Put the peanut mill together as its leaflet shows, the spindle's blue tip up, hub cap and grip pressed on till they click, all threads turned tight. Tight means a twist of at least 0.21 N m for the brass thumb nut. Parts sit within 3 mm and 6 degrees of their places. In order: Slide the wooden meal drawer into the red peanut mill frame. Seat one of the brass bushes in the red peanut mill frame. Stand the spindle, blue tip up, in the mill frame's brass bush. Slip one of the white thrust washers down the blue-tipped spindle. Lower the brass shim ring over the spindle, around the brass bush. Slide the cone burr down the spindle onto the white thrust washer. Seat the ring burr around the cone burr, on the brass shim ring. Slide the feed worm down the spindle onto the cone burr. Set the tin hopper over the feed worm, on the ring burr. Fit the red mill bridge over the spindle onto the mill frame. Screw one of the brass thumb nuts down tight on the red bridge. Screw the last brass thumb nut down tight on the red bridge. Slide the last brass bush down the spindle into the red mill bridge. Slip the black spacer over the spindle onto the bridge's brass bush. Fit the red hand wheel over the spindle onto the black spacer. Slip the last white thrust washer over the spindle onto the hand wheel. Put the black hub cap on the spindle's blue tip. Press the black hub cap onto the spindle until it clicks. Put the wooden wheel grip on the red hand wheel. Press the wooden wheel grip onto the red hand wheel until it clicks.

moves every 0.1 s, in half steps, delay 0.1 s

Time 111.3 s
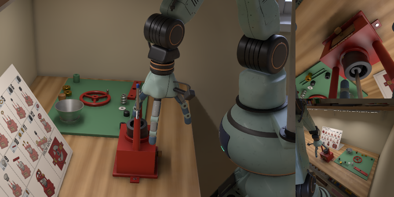C526 R511638497500600500405500470142t500418647i571541647m429541647e561523547

R521436480
R521490480
R517546485
R508554491
R502536497
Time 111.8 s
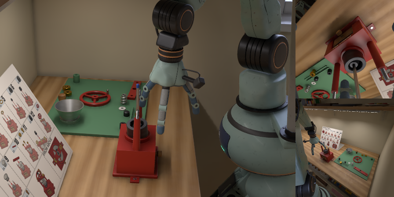C526 R516632493500600500405500470142t500418647i571541647m429541647e564522548

R502522501
R502518501
R500516500
R498514499
R500510500
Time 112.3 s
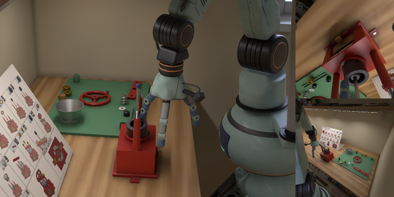C526 R516638493500600500405500470142t500418647i571541647m429541646e561523546

hold
hold
hold
hold
R513482509t500506500i495497500m506497500
